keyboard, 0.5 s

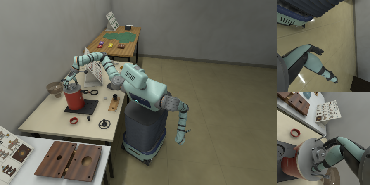R -485 692 931, -11 99 8, -62 0 -79, 70, tips 13 -2 105, 18 80 105, 3 80 105. L 552 1196 931, 86 -7 51, 25 -81 -53, 81, tips 13 10 103, 18 -89 104, 3 -90 105. Base. Camera 1633, 3 62 79, 100 -5 0

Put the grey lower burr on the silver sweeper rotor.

R> a13 r57 w14 e1 x1
